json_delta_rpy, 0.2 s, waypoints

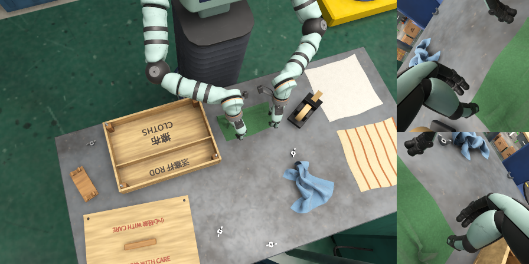R 537 -75 915, -18 -4 -98, 96 21 -19, 26, tips 13 20 104, 18 59 105, 3 59 105. L 533 79 915, -18 4 -98, -96 21 18, 26, tips 13 -20 105, 18 -59 105, 3 -59 105. Base. Camera 859 -358 2091, -29 10 -95, 31 95 1

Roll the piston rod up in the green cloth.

{"right": {"position": {"x": 1.6, "y": -0.4, "z": 2.4}, "rotation": {"roll": 0.2, "pitch": -0.5, "yaw": 0.0}, "thumb": {"thumb_x": -0.3, "thumb_y": -0.5, "thumb_z": -0.1}, "index": {"index_x": 0.0, "index_y": 0.4, "index_z": -0.4}, "middle": {"middle_x": 0.0, "middle_y": -0.1, "middle_z": 0.0}}, "left": {"position": {"x": 1.1, "y": -0.2, "z": 2.4}, "rotation": {"roll": 0.3, "pitch": -0.7, "yaw": 0.0}, "thumb": {"thumb_x": 0.0, "thumb_y": -0.1, "thumb_z": 0.0}, "index": {"index_x": 0.0, "index_y": -0.2, "index_z": 0.0}, "middle": {"middle_x": 0.0, "middle_y": -0.1, "middle_z": -0.2}}, "base": {"forward": -0.1, "left": 0.2, "turn_left": 0.0}}
